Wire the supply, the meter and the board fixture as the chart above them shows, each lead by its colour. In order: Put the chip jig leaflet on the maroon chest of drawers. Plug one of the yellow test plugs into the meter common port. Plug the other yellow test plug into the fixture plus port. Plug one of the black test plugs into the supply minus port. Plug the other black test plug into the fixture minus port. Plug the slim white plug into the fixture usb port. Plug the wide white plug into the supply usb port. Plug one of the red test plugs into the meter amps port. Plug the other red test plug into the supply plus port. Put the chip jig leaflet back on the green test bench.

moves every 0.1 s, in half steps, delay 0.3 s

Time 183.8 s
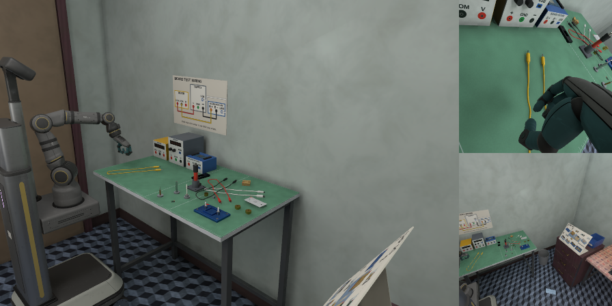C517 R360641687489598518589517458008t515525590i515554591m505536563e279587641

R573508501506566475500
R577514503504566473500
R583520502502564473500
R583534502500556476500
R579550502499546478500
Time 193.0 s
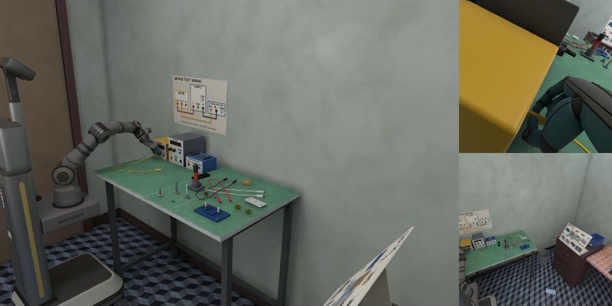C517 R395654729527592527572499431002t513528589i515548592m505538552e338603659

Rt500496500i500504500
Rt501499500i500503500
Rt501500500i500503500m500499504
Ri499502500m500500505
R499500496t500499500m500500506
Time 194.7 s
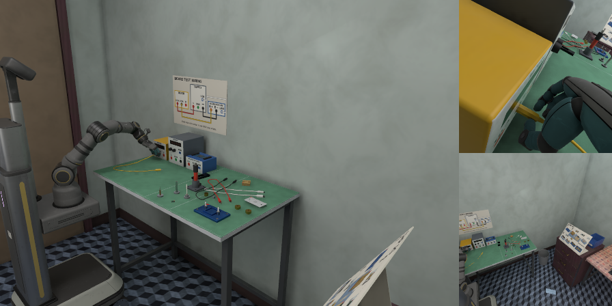C517 R393655726527593527572499431007t515526591i515553591m505537562e336601656

Ri500495500
Ri501495500
Rt500503499i501497498
Rt501510496i502493495m500500498
Rt501515493i502488491m500500497
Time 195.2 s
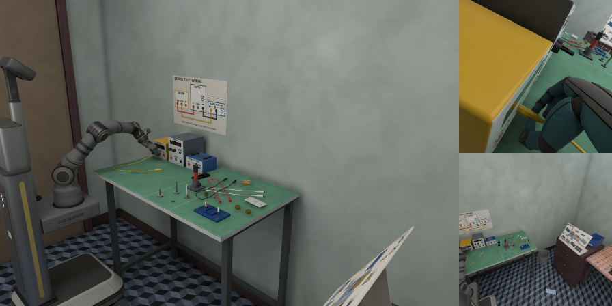C517 R394655726527593527572499431004t515525591i515546592m506537562e336601656

Rt502515492i502487490
Rt502515492i502486490m500500497
Ri502486491
Rm500500497
hold
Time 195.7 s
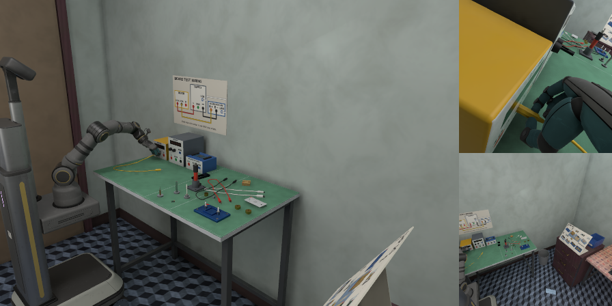C517 R394655726527593527572499431000t515528590i516545591m506537559e337601656

hold
R503498506m500500498
R507498509
R510500513
R510500515m500501498
R510500513
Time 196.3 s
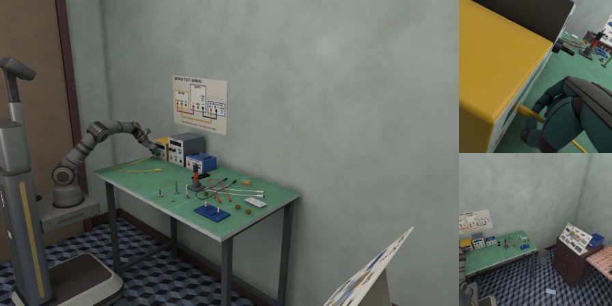C517 R394655727527593526572499431000t514528590i516545591m506537555e337601657

hold
hold
hold
R505500505
R502500502500498502500
R500500500
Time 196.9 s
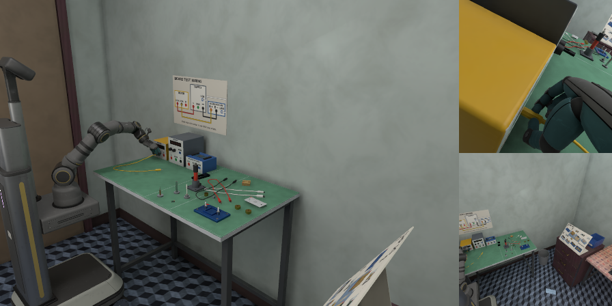C517 R395654728527593527572499431000t512529589i516545591m506538553e337602658

R497500496
R498500498
hold
hold
hold
Re489494506
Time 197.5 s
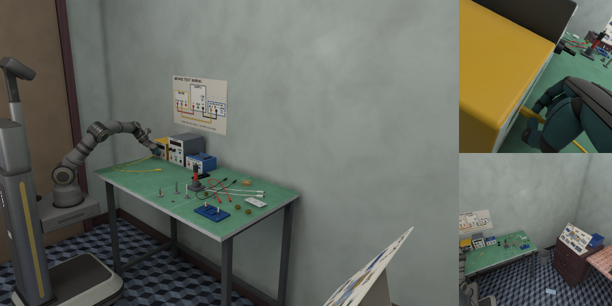C517 R394655727526593527573500431000t513528590i516545591m506538553e337601657

R500500500e475486512
Re464480518
Re463480520
Re463484520
Re466488517
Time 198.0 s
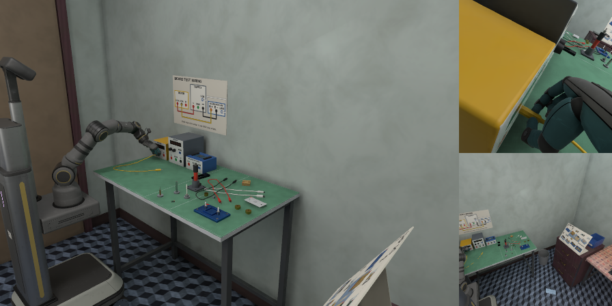C517 R394655727526593527573500431000t514528590i516545591m506538553e333599658

hold
hold
hold
hold
Rt503510496i502490494
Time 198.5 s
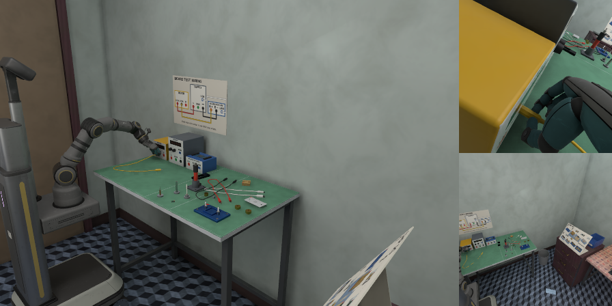C517 R394655727526593527573500431000t514528590i516545591m506538553e328597661

Rt501502499i501497499
Rt500499500i500501500
Rt500499500
Rt500498499i500502499
Rt500497500i500502499
Rt500495500i499508499m500499502
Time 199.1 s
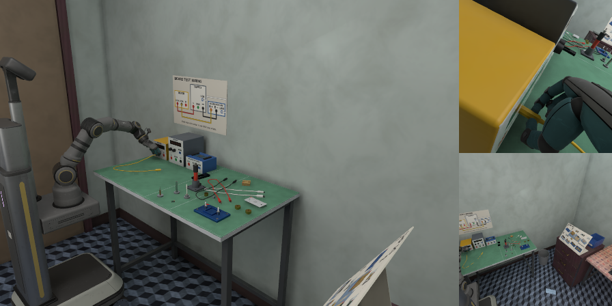C517 R394655727526593527573500431003t514527590i516547592m506538553e327597661

Rm500499506
Rt501500501i499505501m500498506
Rt501502501m500499506
R499492496m500500504
R492474487
